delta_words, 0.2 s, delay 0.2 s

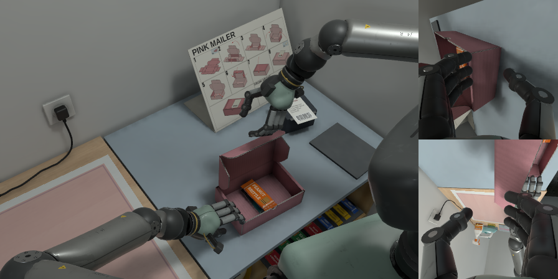R 115 775 766, -52 85 -10, 51 22 -84, 49, tips 0 -34 145, 23 32 147, 0 32 146, -23 32 146. L 57 1005 600, 66 65 39, -57 76 -31, 48, tips 0 33 145, 23 -33 146, 0 -32 146, -23 -32 147. Base. Camera 1059, 0 74 67, 100 0 0

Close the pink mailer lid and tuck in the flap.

R left 2 down 1 away 2 tipaway 0 open 1t500499500i500500500m500500500r500500500 L left 2 down 21 near 2 tipnear 2 tipleft 3 close 15t500500500i500525494m500515498r500506500 B500500500
